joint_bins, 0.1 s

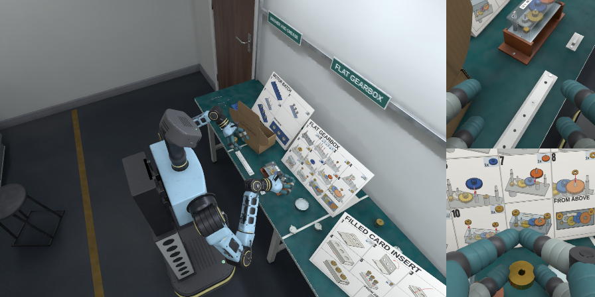R joints 13 22 -40 126 -26 -76 141, 532 -130 140, 92 -10 -38, -11 -99 0, 0, tips 18 -8 131, 19 5 130, -19 18 131, -19 -17 131. L joints -3 45 9 131 77 -79 64, 431 204 148, 40 -60 -69, -83 -55 0, 66, tips 19 41 131, 19 -41 131, -19 -41 131, -19 41 131. Torso joints 661. Base. Camera -24 -658 1259, 24 60 -76, 91 -42 -4

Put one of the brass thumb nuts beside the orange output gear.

131 121 124 117 120 127 134 0 128 128 128 128 128 128 128 128 128 128 128 128 115 119 148 125 131 128 118 154 128 128 128 128 128 128 128 128 128 128 128 128 128 128 128 128
